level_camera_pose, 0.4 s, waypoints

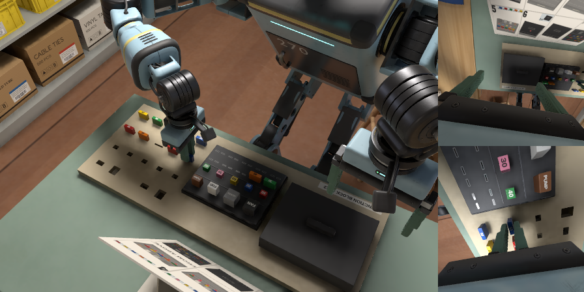R -102 777 634, 0 100 0, -51 0 -86, 14. L 210 534 327, 0 100 0, -79 0 62, 110. Camera 819, -2 76 64, 100 3 0
R474694408500600500449500414014 L552633332500600500421500562110

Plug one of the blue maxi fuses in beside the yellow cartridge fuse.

R475696408500600500449500414014
